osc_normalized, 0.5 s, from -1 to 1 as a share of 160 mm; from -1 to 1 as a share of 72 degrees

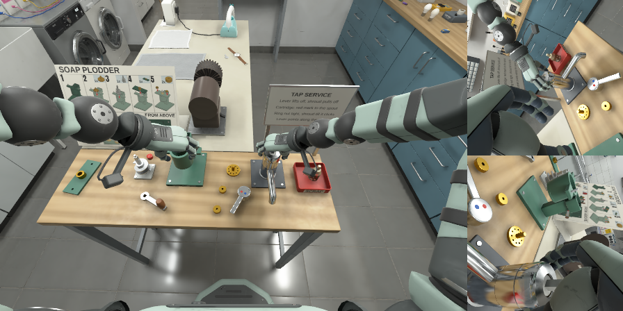R 523 -125 120, 28 -7 -96, 28 96 2, 60, tips 12 3 104, 20 76 105, 5 76 105, -9 35 48. L 415 129 260, 28 7 -96, -24 97 0, 40, tips 13 -13 105, 20 -65 105, 5 -66 105, -8 -33 55. Base. Head 0 53. Camera 128 0 645, 60 0 -80, 0 -100 0

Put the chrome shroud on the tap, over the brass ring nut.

[0.006, -0.001, 0.153, 0.050, 0.169, -0.003, -0.03, -0.001, 0.066, 0.000, 0.000, -0.051, 0.000, 0.001, -0.059, 0.005, 0.000, -0.008, 0.026, 0.000, 0.000, 0.000, 0.000, 0.000, 0.000, -0.01, 0.000, 0.000, 0.000, 0.000, 0.000, 0.000, 0.000, 0.000, 0.000, 0.000, 0.000, 0.000, 0.000, 0.000, 0.000, 0.000, 0.000]
